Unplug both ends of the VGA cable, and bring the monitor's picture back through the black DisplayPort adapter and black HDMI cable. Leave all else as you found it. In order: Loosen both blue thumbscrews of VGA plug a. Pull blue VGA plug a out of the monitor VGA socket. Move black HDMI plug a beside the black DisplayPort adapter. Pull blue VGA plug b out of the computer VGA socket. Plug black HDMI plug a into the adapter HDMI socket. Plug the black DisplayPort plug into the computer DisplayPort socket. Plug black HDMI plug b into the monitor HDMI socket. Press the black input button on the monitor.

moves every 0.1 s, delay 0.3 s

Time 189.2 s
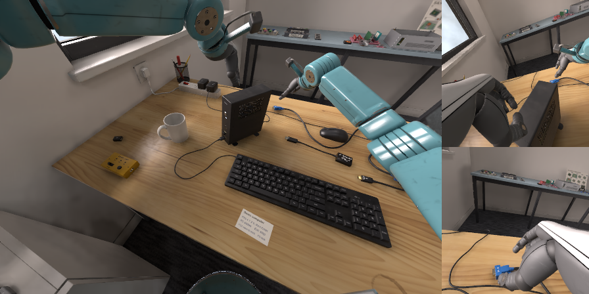C549 R570585403464587535569500572029t515516625i515577625m506544574e593558300 L511553360535594500496502400002t518466606i519440608m507457574e436505288

Rt500498500i500503500
Rt500489501i500512501
Rt500479500i500521500
Rt500476498i500523498
Rt500482497
Rt500490498
hold
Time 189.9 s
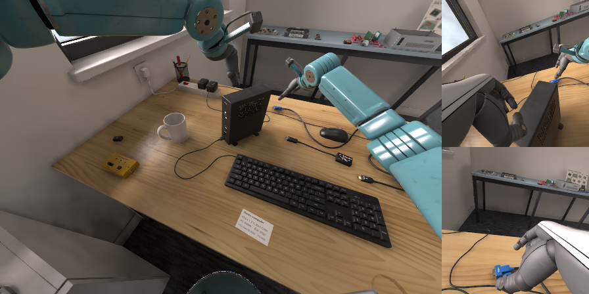C549 R570585403464587535569500572053t515501625i515595626m506544574e593558300 L511553360535594500496502400002t518466606i519440608m507457574e436505288

Ri500501500
hold
R500500499t500507502i500498501 L499500500t500503500i499498500
R497500491500498500500t500513501i500493501 L490498502500498499500t499508501i498492500
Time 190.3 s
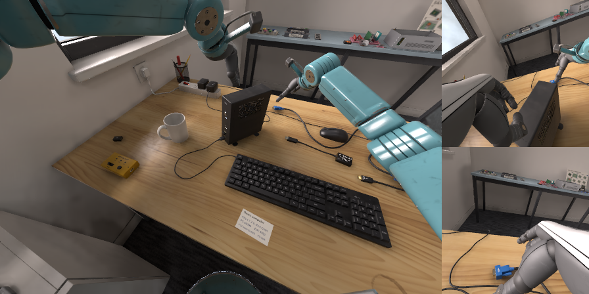C549 R570585403464587535569500572072t515487623i515605624m506544574e593558300 L511553360535594500496502400002t518466606i519440608m507457574e436505288

R492500481500496500500t500515500i500488501 L479496504500496498500t499510501i498491500
R486500468500493501500t500511497i500488499 L465494507500494497500i499493500
R481500457500490501500t500509492i500488492 L453492509500492496500t500504500e466496492
R479500451500489500500t500512484i500488484 L446491510500491495500e462495488
R478500448500488500500t500510486i501489485 L444490510500491495500
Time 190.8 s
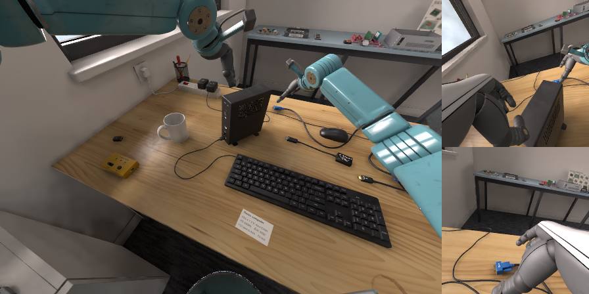C549 R567585398463587533566499575052t515502624i515594625m506544574e599561296 L505552361537593502500502400014t517474607i517432608m507457574e429504287

R477501447500487501500t501511490i502491490e528501474 L445491510499491495500
R476501448500486501500t500503498i500500501e525497476 L450491510499492496500
R475501449499483501500t501511497i502490496m500500498 L461493507500493497500
R474501449498479502500t500504499i500496499m499500500 L473495505500495498500
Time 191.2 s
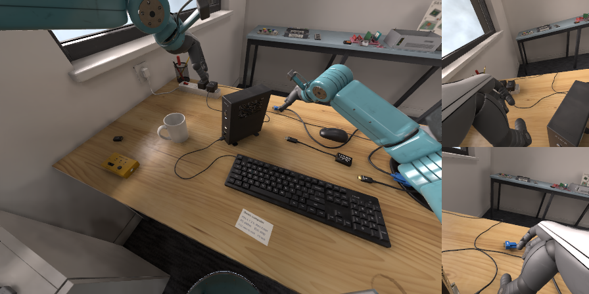C549 R558585377458586528553499585030t516515609i516577609m506544574e611563285 L482548365543590507513502401018t517476607i517430608m507457574e413504283

R472502451498475502500i500500498m500500501 L486498503
R469503454499472501500t500497500i500499500m500500501
R466506457500468501500t501505498i502490497m500500498
R463509460500466500500t501500500i500499500m500500499
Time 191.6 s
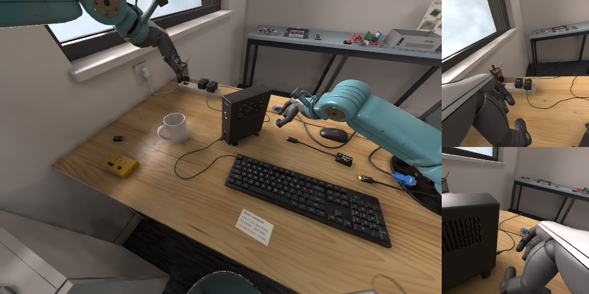C549 R547586355450586515529500596019t516524606i517570607m506544574e619561276 L467545368546588511522500402018t517476607i517430608m507457574e407505280

R461509464500469501500m500500501
R462509469500472501500t500497501i499505502m500500501
R470507476500479501500
R479504484500486501500 L500500500
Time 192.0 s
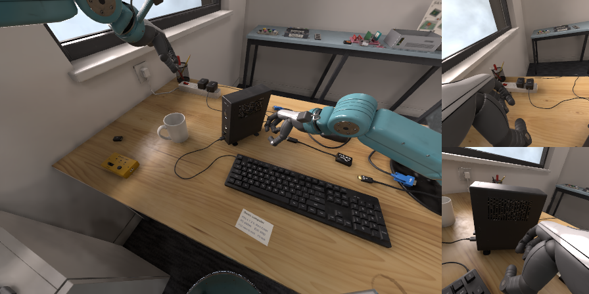C549 R533589336449586492484500599016t517525606i517568606m506544573e620562274 L467545368546588510522500402018t517476607i517430608m507457574e407505280

R488503491499492501500e497500505
R496501497e499498503
hold
hold
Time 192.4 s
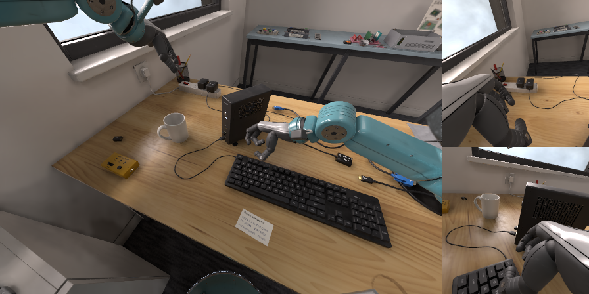C549 R521591326452585478458500591020t517522606i517571608m506544574e617565278 L467545368546588511522500402018t517476607i517430608m507457574e407505280

hold
B499502493
B497506478
B495510462
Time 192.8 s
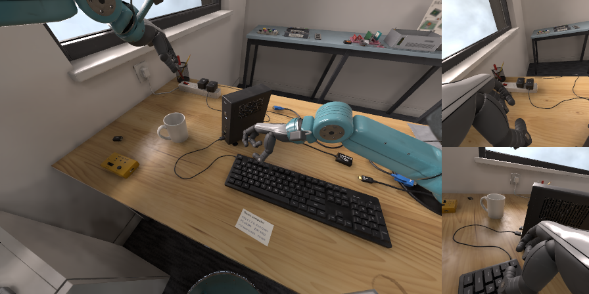C549 R521591325452585477457500590020t517522606i517571608m506544574e617564278 L467545368546588510522500402018t517476607i517430608m507457574e407505280

B493513449
B491515439
B491517433
B491518432
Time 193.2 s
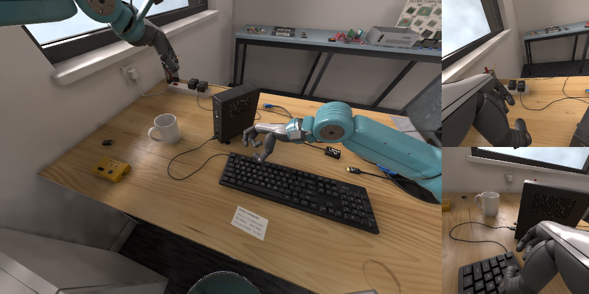C549 R521591325452585477457500590020t517522606i517571608m506544574e617564278 L467545368546588510522500402018t517476607i517430608m507457574e407505280

B491517435
B492515442
B494512453
B496508468
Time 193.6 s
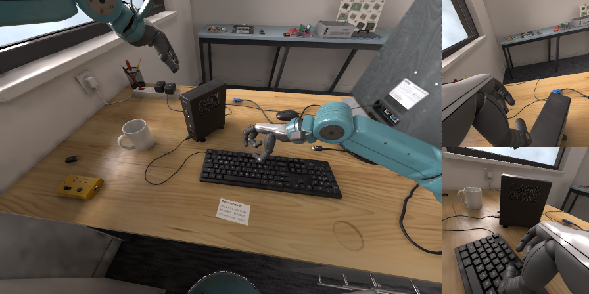C549 R521591325452585477457500590020t517522606i517571608m506544574e617564278 L467545368546588510522500402018t517476607i517430608m507457574e407505280

B498504484
B500502491
B502503484
B503507468
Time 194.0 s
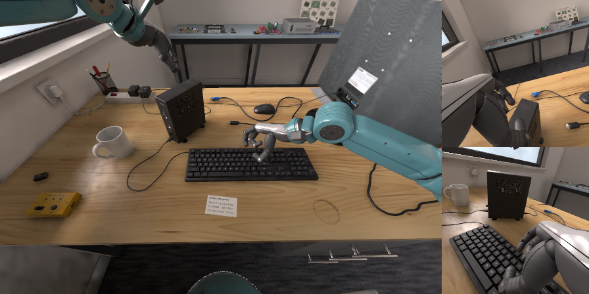C549 R521591325452585477457500590020t517522606i517571608m506544574e617564278 L467545368546588510522500402018t517476607i517430608m507457574e407505280

B505510453
B507513441
B508514434
B507514432
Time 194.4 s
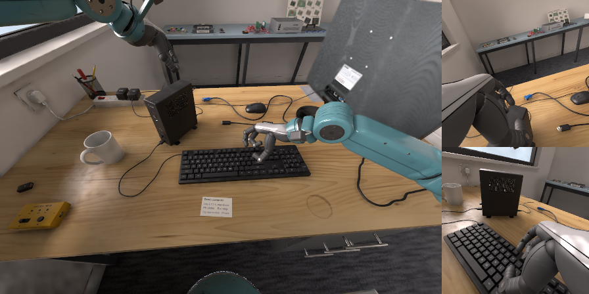C549 R521591325452585477457500590020t517522606i517571608m506544574e617564278 L467545368546588510522500402018t517476607i517430608m507457574e407505280

B507513435
B507512441
B505510452
B503508466
